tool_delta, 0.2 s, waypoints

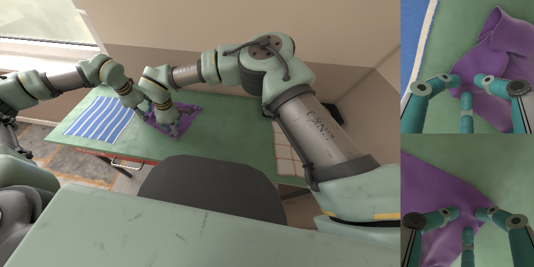R -118 474 345, 4 100 6, -55 7 -83, 28, tips 0 -22 147, 17 12 146, -19 12 147. L -260 475 438, 15 98 14, 70 -20 68, 21, tips 0 19 146, 14 -10 146, -16 -10 146. Base. Head 10 56. Camera 1243, 0 83 56, 100 0 0

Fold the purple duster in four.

R499496497500500500518t500492500i508505501m492505501 L500504497500500500524t500511501i512493501m490493501 B500500500
